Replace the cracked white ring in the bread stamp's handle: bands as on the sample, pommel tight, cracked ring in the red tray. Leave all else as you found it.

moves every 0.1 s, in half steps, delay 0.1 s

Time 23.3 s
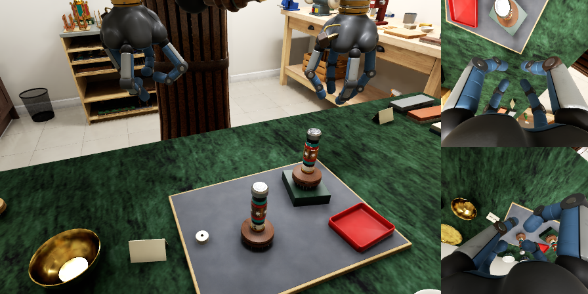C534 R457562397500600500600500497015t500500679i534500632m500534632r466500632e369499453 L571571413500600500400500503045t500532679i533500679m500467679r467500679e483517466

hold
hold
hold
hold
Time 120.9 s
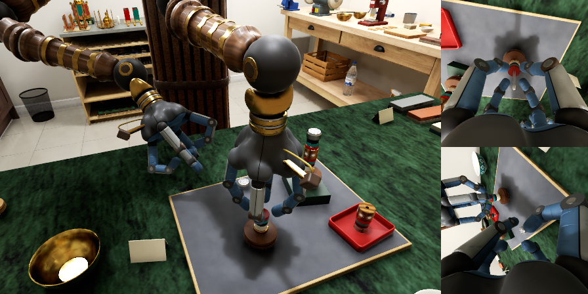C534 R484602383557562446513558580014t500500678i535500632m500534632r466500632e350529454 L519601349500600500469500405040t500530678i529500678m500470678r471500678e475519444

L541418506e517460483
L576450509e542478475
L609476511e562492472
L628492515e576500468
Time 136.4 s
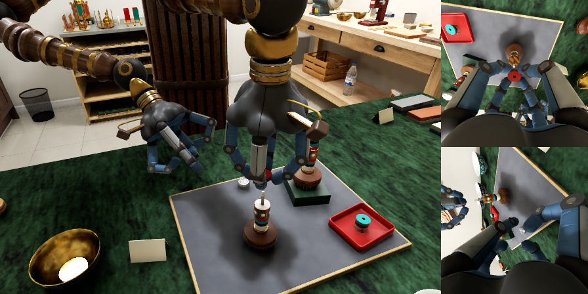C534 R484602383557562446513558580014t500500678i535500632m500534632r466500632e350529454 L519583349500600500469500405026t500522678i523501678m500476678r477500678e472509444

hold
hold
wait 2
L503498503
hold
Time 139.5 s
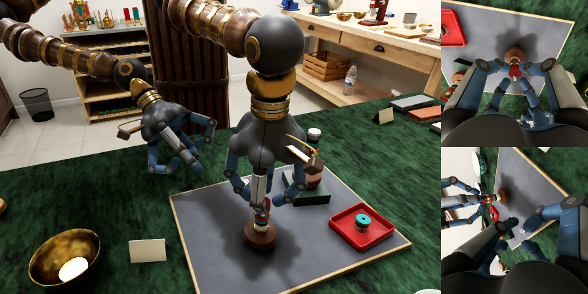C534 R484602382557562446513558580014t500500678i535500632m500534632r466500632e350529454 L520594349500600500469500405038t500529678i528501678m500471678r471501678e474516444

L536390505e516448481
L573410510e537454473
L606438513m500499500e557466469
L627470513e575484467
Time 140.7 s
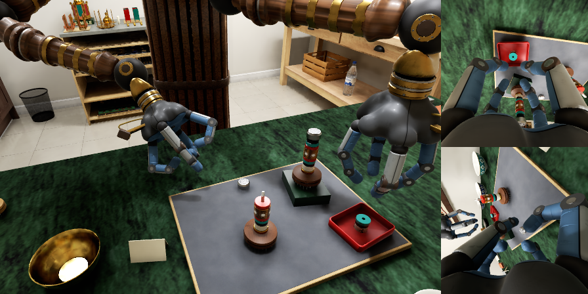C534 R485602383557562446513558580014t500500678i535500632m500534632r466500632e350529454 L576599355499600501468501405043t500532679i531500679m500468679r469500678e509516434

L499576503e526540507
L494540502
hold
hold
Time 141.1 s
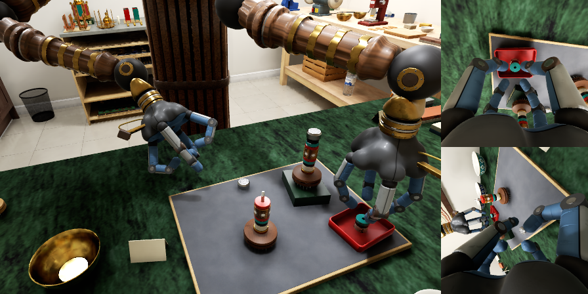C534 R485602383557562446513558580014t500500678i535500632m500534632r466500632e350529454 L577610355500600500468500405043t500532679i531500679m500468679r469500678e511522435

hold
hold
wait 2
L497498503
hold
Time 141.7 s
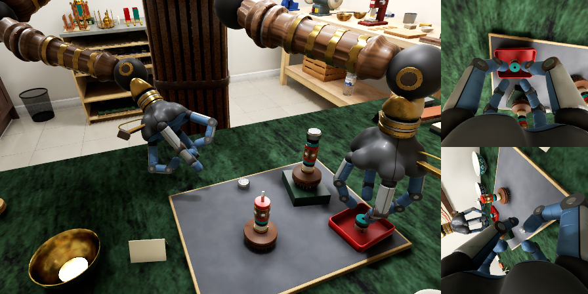C534 R484602383557562446513558580014t500500678i535500632m500534632r466500632e350529454 L577610355500600500468500405043t500532679i531500679m500468679r469500678e511522435

hold
hold
L499520503t500499500i499500500
L499542503t500496498i495500498m500505498r505500498
L501546504t500497500i498500500m500502500r501500500
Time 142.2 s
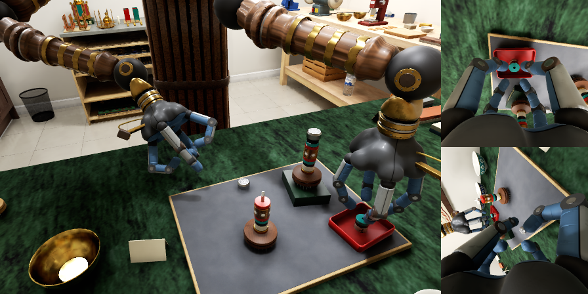C534 R484602383557562446513558580014t500500678i535500632m500534632r466500632e350529454 L576612355500600500468500405043t500531679i531500679m500468679r469500678e511523436

L501536504t500499500i499500500m500501500r501500500
L499520503t500497498i495500498m500504498r504500498
Lt500499500i501500500m500499500r499500500
Lt500498499i497500499m500503499r503500499
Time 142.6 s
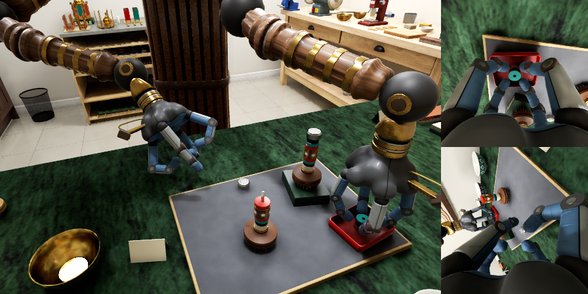C534 R485602383557562446513558580014t500500678i535500632m500534632r466500632e350529454 L576620355500600500468500405037t500528678i528500678m500471678r471500678e514527437

Lt500501502i501500502m500498502r498500502
Lt500496501i495500502m500504502r504500502
Lt500491501i491500501m500509501r509500501
Lt500495500i495500500m500510500r510500500
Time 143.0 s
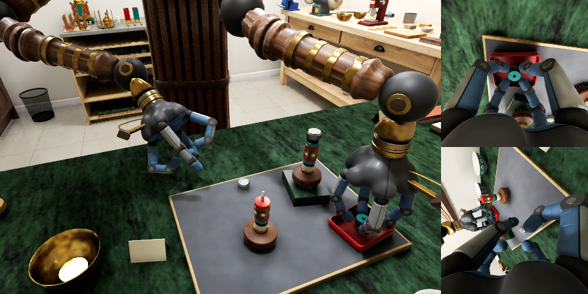C534 R484602383557562446513558580014t500500678i535500632m500534632r466500632e350529454 L576620355500600500468500405035t500527679i527500679m500472679r472500679e514527437

Lt500495500i494500500m500506500r506500500
Lt500497498i495500497m500504497r503500497
Lt500494496i490500494m500508494r507500495
hold
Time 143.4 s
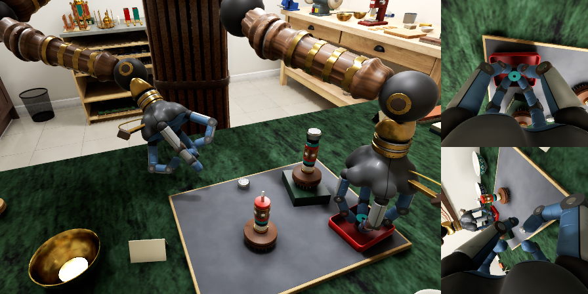C534 R484602383557562446513558580014t500500678i535500632m500534632r466500632e350529454 L576620355500600500468500405025t500522679i522500680m500477680r477500679e514527437

Li492500496m500508496
L500494504t500495498m500507497
L500490504
L499486503
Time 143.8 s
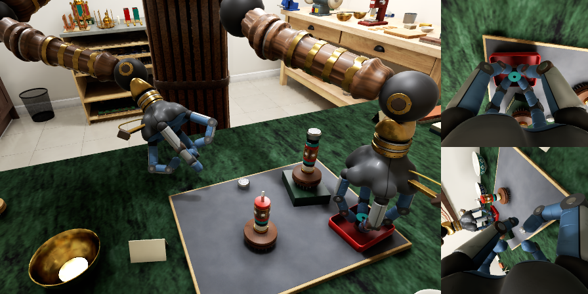C534 R485602383557562446513558580014t500500678i535500632m500534632r466500632e350529454 L576620355500600500468500405024t500521679i521500679m500477679r477500679e514527437

L499482503
L497466503
L497444503e495472491
L492420501e485458489
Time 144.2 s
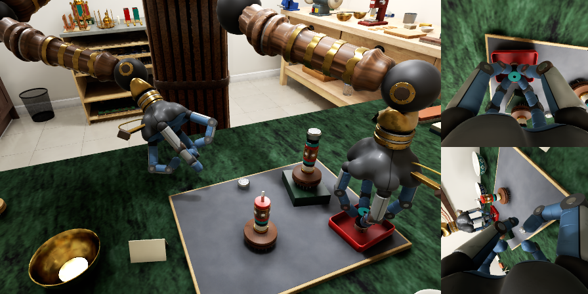C534 R485602383557562446513558580014t500500678i535500632m500534632r466500632e350529454 L576614355500600500468500405024t500521679i521500679m500477679r477500679e512525436

L483404500
L466402500
L453408501
L435424497
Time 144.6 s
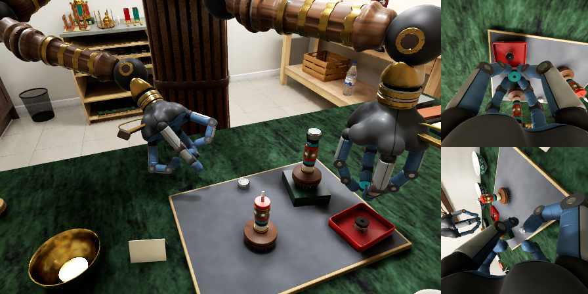C534 R484602383557562446513558580014t500500678i535500632m500534632r466500632e350529454 L571594354500600499468499405024t500521679i521500679m500477679r477500679e504516435

L419444495e454470503
L406464491e450478509
L401480493e451492512
L397492495e452496514
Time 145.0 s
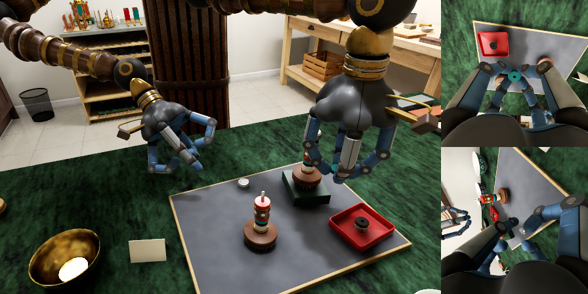C534 R484602383557562446513558580014t500500678i535500632m500534632r466500632e350529454 L552583353500600499468500405024t500521679i521500679m500477679r477500679e490510436

L398498492
L400500492
L405500494
L423498495
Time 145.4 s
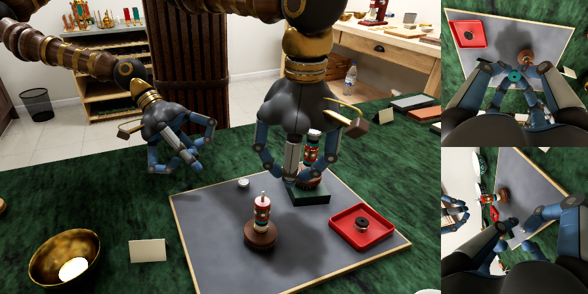C534 R484602383557562446513558580014t500500678i535500632m500534632r466500632e350529454 L527583350500600500469500405024t500521679i521500679m500477679r477500679e475510442

L445498498e487494505
L475498501
L494498502
hold
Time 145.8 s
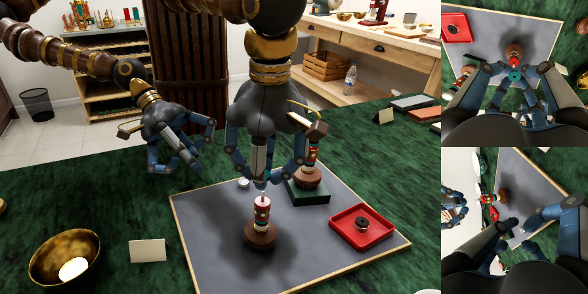C534 R484602383557562446513558580014t500500678i535500632m500534632r466500632e350529454 L519583349500600500468500405024t500521679i521500679m500477679r477500679e472509444

hold
hold
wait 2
L503498503
hold
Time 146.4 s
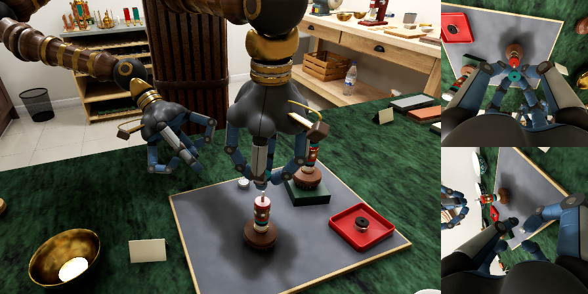C534 R484602383557562446513558580014t500500678i535500632m500534632r466500632e350529454 L519583349500600500468500405024t500521679i521500679m500477679r477500679e472509443

hold
hold
L501514504
L501530502
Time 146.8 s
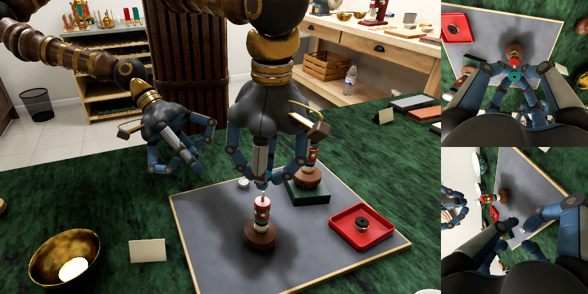C534 R484602383557562446513558580014t500500678i535500632m500534632r466500632e350529454 L520583349500600500468500405024t500521679i521500679m500477679r477500679e472509443

L503534501
L503528501
L501522504
L501516504
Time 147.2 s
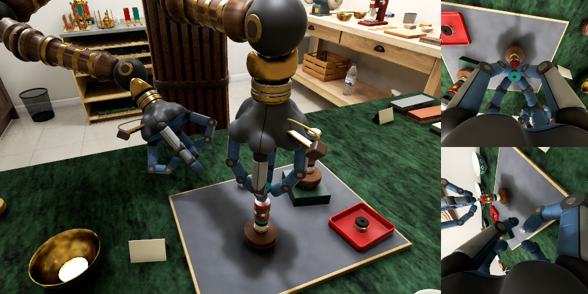C534 R484602383557562446513558580014t500500678i535500632m500534632r466500632e350529454 L520591349500600500468500405024t500521679i521500679m500477679r477500679e473513444

hold
hold
hold
L501510502
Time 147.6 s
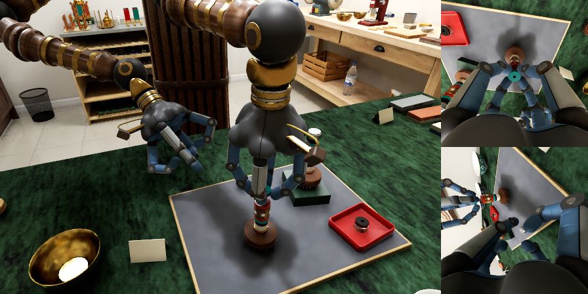C534 R484602383557562446513558580014t500500678i535500632m500534632r466500632e350529454 L520592349500600500468500405024t500521679i521500679m500477679r477500679e474514444

L501522502
L501526504t500494497i493499497m499507497
L501520504t500495498i495500498m499505498r506500498
Lt500499499i498500499m500502499r502500499
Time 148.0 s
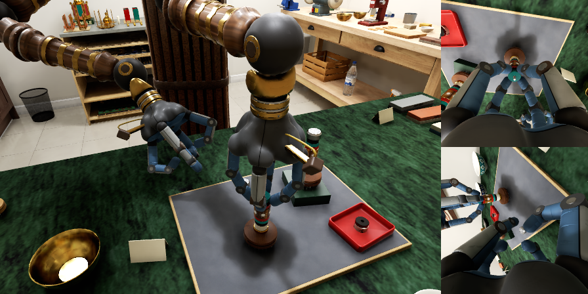C534 R484602383557562446513558580014t500500678i535500632m500534632r466500632e350529454 L520597349500600500469500405024t500521679i521500679m500477679r477500679e475516444

L501500502500498500500t500501500i500501500m501500500r499500500
L501500502500500500500t500502500i501500500m500499500r499500500
Lt500502500i502500500m500498500r498500500
Lt500502500i503500500m500497500r498500500
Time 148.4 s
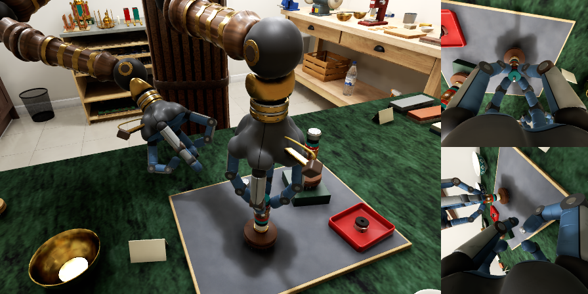C534 R484602383557562446513558580014t500500678i535500632m500534632r466500632e350529454 L520598349500600500469500405028t500523679i523500679m500476679r476500679e475517444

L501494504500498500500t500502500r498500500
L501466504t500507500i508500500m500493500r493500500e503478492
L503434503t500507500m500495500r494500500
L514422503m500496500
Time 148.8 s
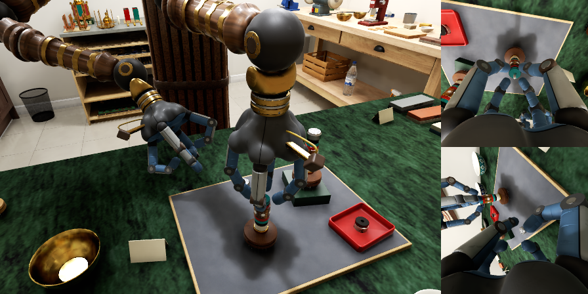C534 R484602383557562446513558580014t500500678i535500632m500534632r466500632e350529454 L520591349500600500469500405040t500530679i529500679m500470679r470500679e473513444

L533428507
L564456510
L594484511e553490475
L616500513e568496471
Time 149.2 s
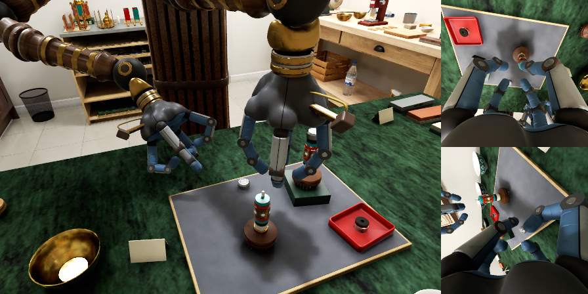C534 R484602383557561446513558580014t500500678i535500632m500534632r466500632e350529454 L530580351500600500469500405043t500531679i531500679m500469679r468500679e475509442

L625500514500502500500e578502470
L628500515e585504471
L624498514e587502475
L615502513e586504479
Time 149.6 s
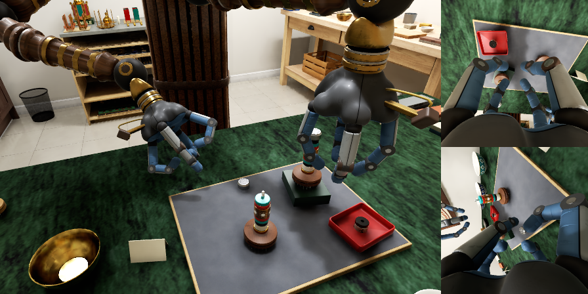C534 R484602383557562446513558580014t500500678i535500632m500534632r466500632e350529454 L557581353500600500469500405043t500531679i532500679m500469679r468500679e490508436

L602510514e582506483
L566536511
L530566506
L507594502
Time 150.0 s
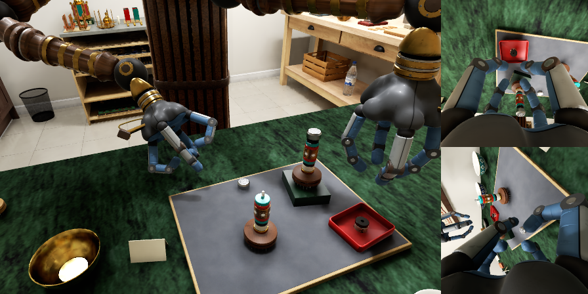C534 R485602383557562446513558580014t500500678i535500632m500534632r466500632e350529454 L576587355500600501468500405043t500531679i532500679m500469679r468500679e505510433

L501610502e531554509
L499598503e529544508
L497570503
L498536505
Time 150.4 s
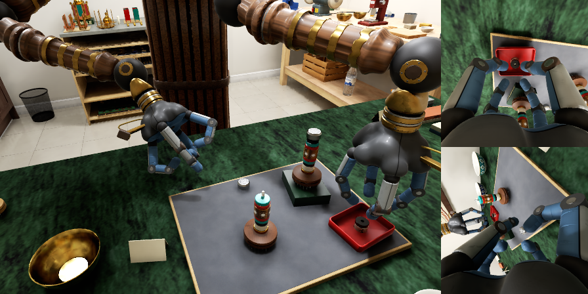C534 R484602383557562446513558580014t500500678i535500632m500534632r466500632e350529454 L577609355500600501468501405043t500531679i532500679m500469679r468500679e511520435

hold
L497498503
hold
hold
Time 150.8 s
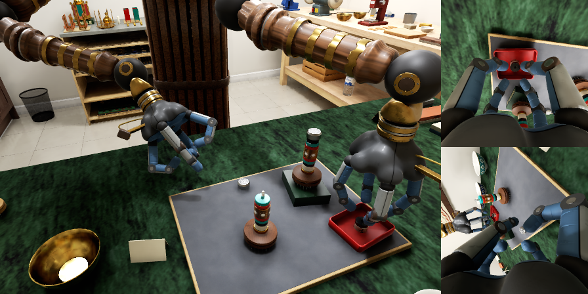C534 R484602383557562446513558580014t500500678i535500632m500534632r466500632e350529454 L577612355500600500469500405043t500531679i532500679m500469679r468500679e511523436

hold
L499496503
L497496503
hold
L499498503
hold
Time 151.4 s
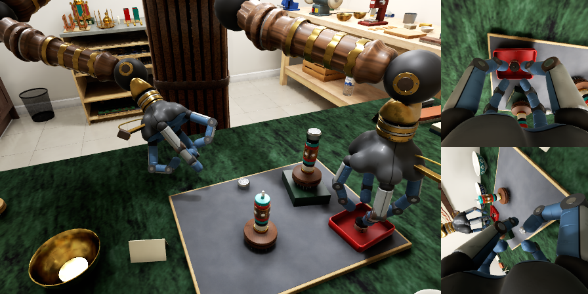C534 R484602383557562446513558580014t500500678i535500632m500534632r466500632e350529454 L576612355500600500468500405043t500531679i532500679m500469679r468500679e511523436

hold
L499520503t500499499i498500499m500501499r501500499
L500540504t500496499i494500498m500506498r506500498
L500546504t500498500i497500500m500502500r502500500
L499536503i498500500m500501500r501500500
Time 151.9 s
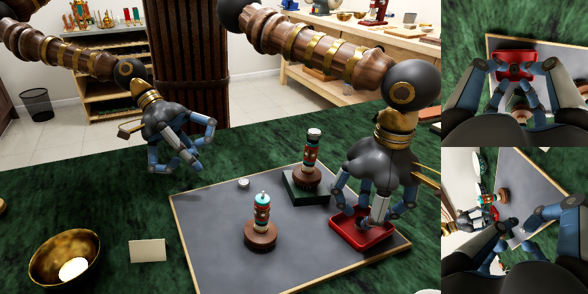C534 R484602383557562446513558580014t500500678i535500632m500534632r466500632e350529454 L576617355500600500469500405040t500530678i530500678m500470678r470500678e513525436

L500520504t500497499i494500498m500505498r505500498
L499504503t500499500i499500500m501500500r500499500
Lt500497499i496500499m500504499r504500499
Lt500500501i501500502m500499502r499500502
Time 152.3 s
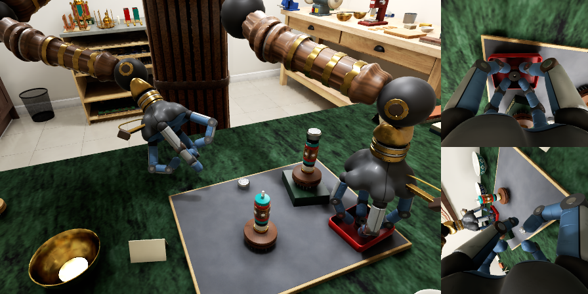C534 R484602383557562446513558580014t500500678i535500632m500534632r466500632e350529454 L576622355500600500468500405034t500527678i525500678m500474677r474500677e515528437

Lt500494501i497500501m500504501r505500501
Lt500491501i497500501m500508501r508500501
Lt500495500i495500500m500505500r505500500
Lt500499500i495500500m500502500r505500500
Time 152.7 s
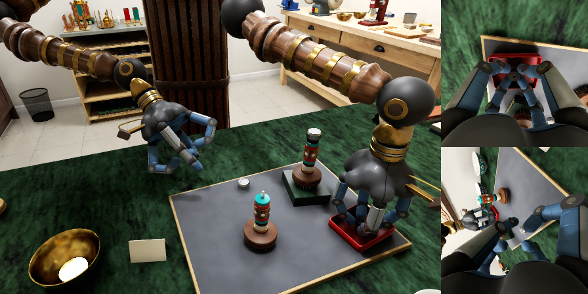C534 R484602383557562446513558580014t500500678i535500632m500534632r466500632e350529454 L576622355500600500469500405024t500521680i523500679m500478680r478500679e514528437

Lt500496498i496500498m500504498r504500498
Lt500493496i493500495m500509495r508500495
hold
Lt500494497m499508496r507500496
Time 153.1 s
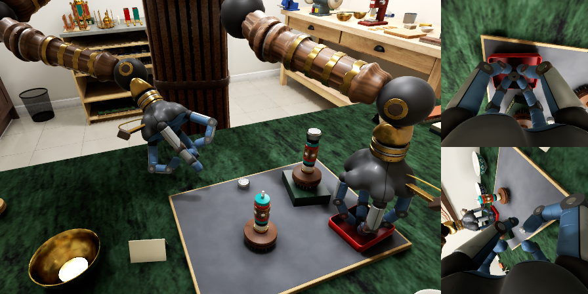C534 R484602383557562446513558580014t500500678i535500632m500534632r466500632e350529454 L576622355500600500468500405022t500520679i522500679m501478679r479500679e514528437

L499494503i493500497
L499490503
L499486503
L499482503
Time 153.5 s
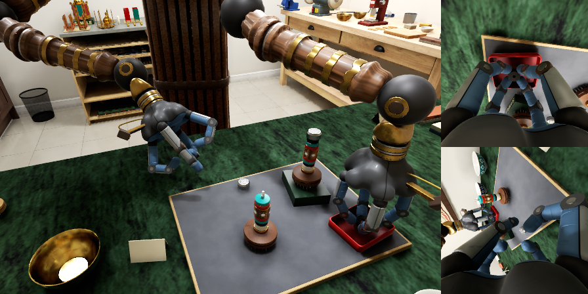C534 R484602383557562446513558580014t500500678i535500632m500534632r466500632e350529454 L576621355500600500469500405022t500520679i522500678m500478679r479500678e514528437

L499464503e502480493
L497442503e494470490
L491418504e483464489
L484404502e479458489
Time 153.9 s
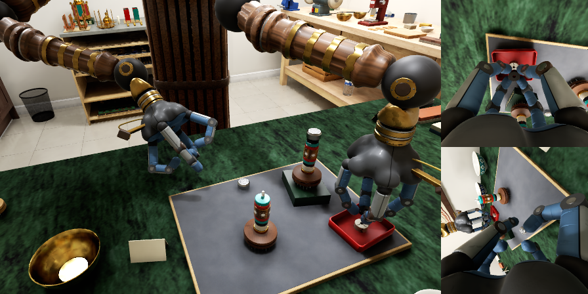C534 R485602383557562446513558580014t500500678i535500632m500534632r466500632e350529454 L576612355500600500468500405022t500520679i522500678m500478679r479500678e511523436

L470400501
L459404499
L438418496
L421436494
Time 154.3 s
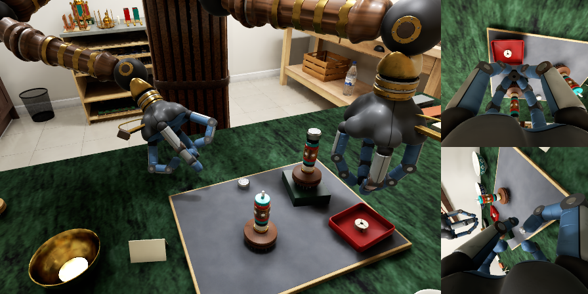C534 R484602383557562446513558580014t500500678i535500632m500534632r466500632e350529454 L568590354500600499469499405022t500520679i522500678m500478679r479500678e501514435

L407460493e449476507
L401480493
L396490493
L396496493
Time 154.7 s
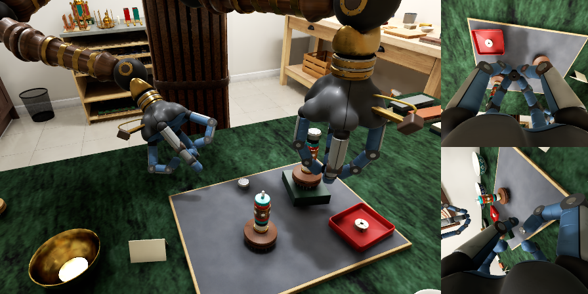C534 R484602383557562446513558580014t500500678i535500632m500534632r466500632e350529454 L544583352501600500469500405022t500520679i522500678m500478679r479500678e484510438

L396498493e459498516
L401498493e465496514
L421498494e478498509
L445500498501502502500e491496504
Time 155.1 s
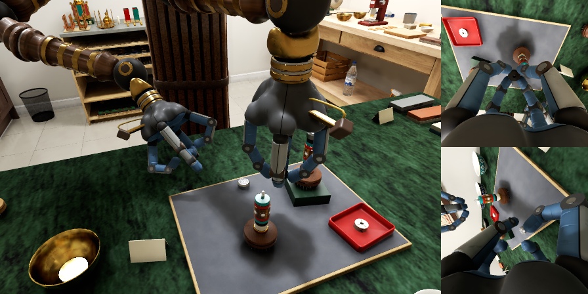C534 R484602383557562446513558580014t500500678i535500632m500534632r466500632e350529454 L525583350501600500469500405022t500520679i522500678m500478679r479500678e475509442

L474500499r506501497e502496499
Le507502497
hold
hold
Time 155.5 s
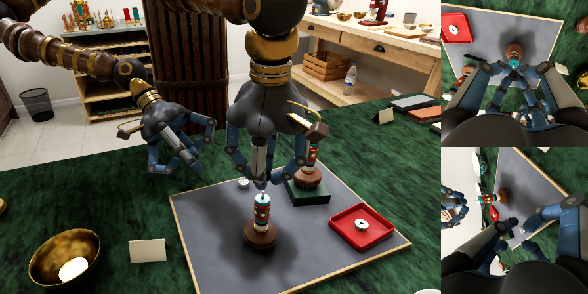C534 R484602383557562446513558580014t500500678i535500632m500534632r466500632e350529454 L519583349500600500468500405022t500520679i522500678m500478679r479500678e472509443

hold
L501498504
hold
L503498503
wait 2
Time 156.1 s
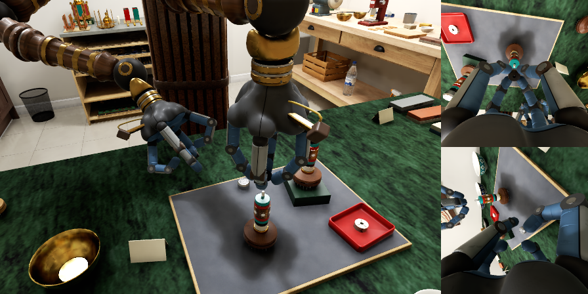C534 R484602383557562446513558580014t500500678i535500632m500534632r466500632e350529454 L520583349500600500468500405022t500520679i522500678m500478679r479500678e472509443

L501498504
hold
L501508504
L501524502
L501532502
L501530502
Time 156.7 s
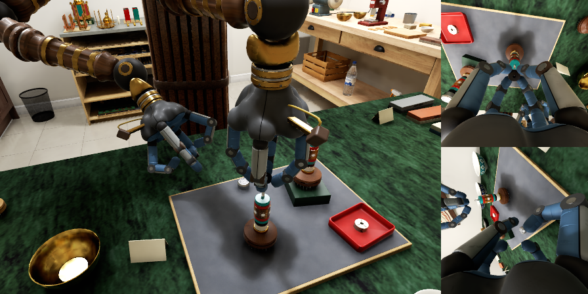C534 R484602383557562446513558580014t500500678i535500632m500534632r466500632e350529454 L520586350500600500468500405022t500520679i522500678m500478679r479500678e473510443

L501524502
L501518504
L501512504
hold
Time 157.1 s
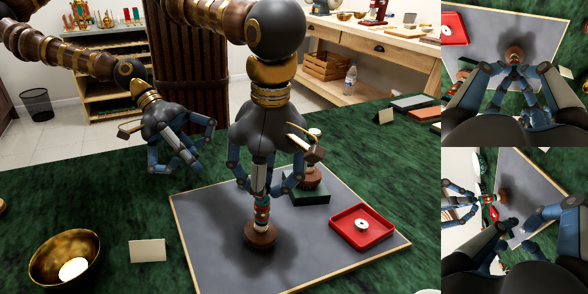C534 R484602383557562446513558580014t500500678i535500632m500534632r466500632e350529454 L520592349500600501468501405022t500520679i522500678m500478679r479500678e474513444

hold
hold
L501510502
L501522502t500496498i495500498m500506497r505500498
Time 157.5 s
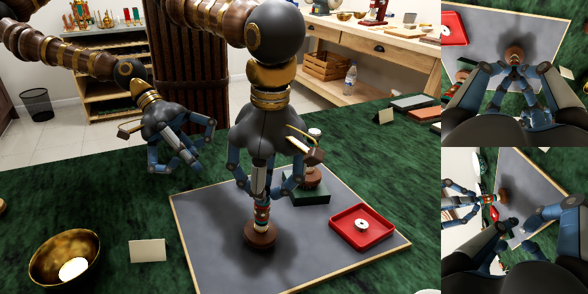C534 R484602383557562446513558580014t500500678i535500632m500534632r466500632e350529454 L519593349500600500468500405022t500520679i522500678m500478679r479500678e474514444

L503518503498498501500t500499499i498500499m500502499r502500499
Lt500501500i501500500m500499500r499500500
Lt500501500m500499500r499500500
Lt500502500i502500500m500498500r498500500
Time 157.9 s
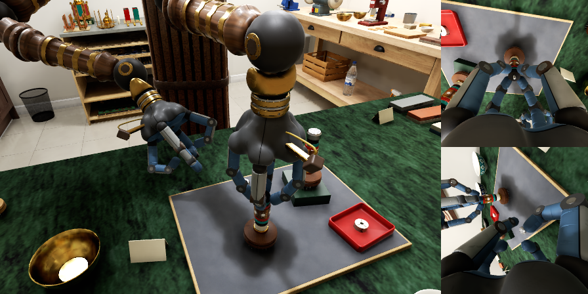C534 R484602383557562446513558580014t500500678i535500632m500534632r466500632e350529454 L520596349500600500469500405024t500521679i522500679m500478679r478500679e474516444

Lt500502500i503500500m500498500r498500500
L501494502t500502500m500498500
L501470502500498500500t500508500i507500500m500493500r493500500
L501448508t500509500i508500500m500492500r491500500e498474494
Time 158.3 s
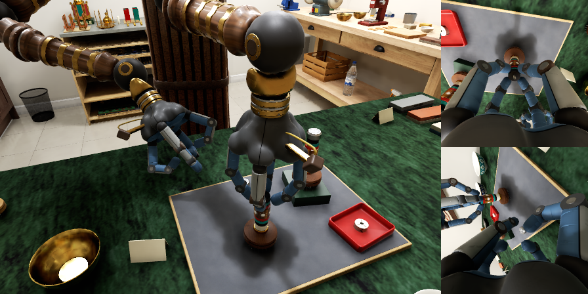C534 R484602383557562446513558580014t500500678i535500632m500534632r466500632e350529454 L520595349500600500469500405030t500524679i525500679m500475679r476500679e474515444

L498450529500502500500i506500500e479478506
L493462554500506500500e456492524
L489480588502508499500e435510542
L487494615502510499500e423520556
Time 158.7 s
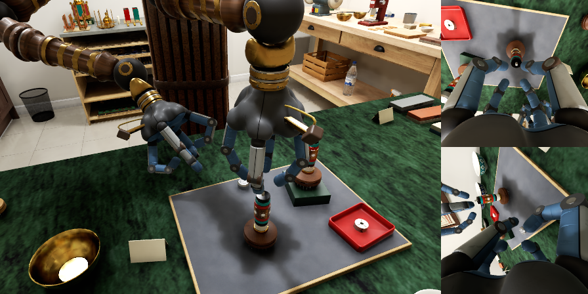C534 R484602383557562446513558580014t500500678i535500632m500534632r466500632e350529454 L519586355499600499467499405045t500533679i532500679m500468679r468500679e466512447

L486500625502510499500e422522565
L486504624502510499500
L487522606504508499500
L492550585504506499500
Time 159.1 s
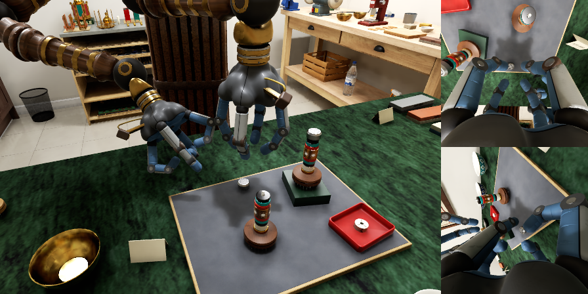C534 R484602383557561446513558580014t500500678i535500632m500534632r466500632e350529454 L515585381500600498460498408046t500533679i532500679m500467679r467500679e448516462

L498584550504504500500
L499606520e510548513
L500600504
L501572504
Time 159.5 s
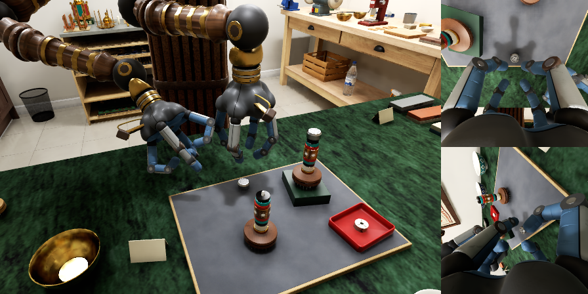C534 R484602383558561446513558580014t500500678i535500632m500534632r466500632e350529454 L514602393500600500457500410046t500533679i532500679m500467679r468500679e444526470

L502536506
hold
hold
L503498501
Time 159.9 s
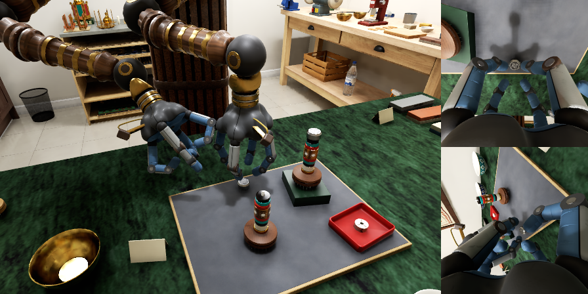C534 R484602383557562446513558580014t500500678i535500632m500534632r466500632e350529453 L513612393500600500458500409046t500533679i532500679m500467679r467500679e445531472

hold
hold
L503500501
L503500501
